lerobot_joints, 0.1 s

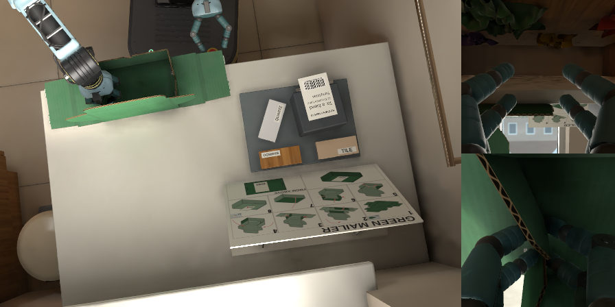R joints 25 24 -48 87 32 -85 -62, 449 -140 819, 7 1 -100, -22 97 -1, 0, tips 18 -2 130, 19 13 128, -19 8 129, -19 -6 128. L joints 17 27 -110 87 -46 -94 41, 280 145 766, 88 19 -43, -21 98 0, 46, tips 19 31 131, 19 -31 131, -19 -31 131, -19 31 131. Torso joints 811. Base. Camera 752 208 2134, -12 0 -99, -3 100 0
{"right_j1.pos": 24.8, "right_j2.pos": 23.8, "right_j3.pos": -47.7, "right_j4.pos": 86.7, "right_j5.pos": 31.8, "right_j6.pos": -84.8, "right_j7.pos": -62.1, "right_grip.pos": 0, "right_thumb_x.pos": 18.4, "right_thumb_y.pos": -1.5, "right_thumb_z.pos": 130.4, "right_index_x.pos": 18.6, "right_index_y.pos": 12.9, "right_index_z.pos": 128.1, "right_middle_x.pos": -18.6, "right_middle_y.pos": 8.4, "right_middle_z.pos": 128.7, "right_ring_x.pos": -18.6, "right_ring_y.pos": -6.4, "right_ring_z.pos": 128.1, "left_j1.pos": 16.7, "left_j2.pos": 27.0, "left_j3.pos": -109.5, "left_j4.pos": 87.0, "left_j5.pos": -46.4, "left_j6.pos": -94.4, "left_j7.pos": 40.5, "left_grip.pos": 41, "left_thumb_x.pos": 18.6, "left_thumb_y.pos": 31.1, "left_thumb_z.pos": 130.5, "left_index_x.pos": 18.6, "left_index_y.pos": -30.8, "left_index_z.pos": 131.0, "left_middle_x.pos": -18.6, "left_middle_y.pos": -31.4, "left_middle_z.pos": 130.9, "left_ring_x.pos": -18.6, "left_ring_y.pos": 31.2, "left_ring_z.pos": 130.8, "t1.pos": 811.1, "forward.pos": 0.0, "left.pos": 0.0, "turn_left.pos": 0.0}

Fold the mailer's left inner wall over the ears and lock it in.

{"right_j1.pos": 24.2, "right_j2.pos": 23.4, "right_j3.pos": -47.9, "right_j4.pos": 85.3, "right_j5.pos": 31.4, "right_j6.pos": -82.8, "right_j7.pos": -62.0, "right_grip.pos": 0, "right_thumb_x.pos": 20.3, "right_thumb_y.pos": 9.4, "right_thumb_z.pos": 125.9, "right_index_x.pos": 18.6, "right_index_y.pos": -3.8, "right_index_z.pos": 119.9, "right_middle_x.pos": -18.6, "right_middle_y.pos": -3.8, "right_middle_z.pos": 123.2, "right_ring_x.pos": -18.6, "right_ring_y.pos": 4.3, "right_ring_z.pos": 122.9, "left_j1.pos": 18.4, "left_j2.pos": 27.6, "left_j3.pos": -108.0, "left_j4.pos": 87.1, "left_j5.pos": -45.0, "left_j6.pos": -92.4, "left_j7.pos": 39.9, "left_grip.pos": 41, "left_thumb_x.pos": 18.6, "left_thumb_y.pos": 31.1, "left_thumb_z.pos": 130.4, "left_index_x.pos": 18.6, "left_index_y.pos": -30.4, "left_index_z.pos": 130.7, "left_middle_x.pos": -18.6, "left_middle_y.pos": -31.2, "left_middle_z.pos": 130.9, "left_ring_x.pos": -18.6, "left_ring_y.pos": 31.5, "left_ring_z.pos": 130.7, "t1.pos": 810.1, "forward.pos": 0.0, "left.pos": 0.0, "turn_left.pos": 0.0}
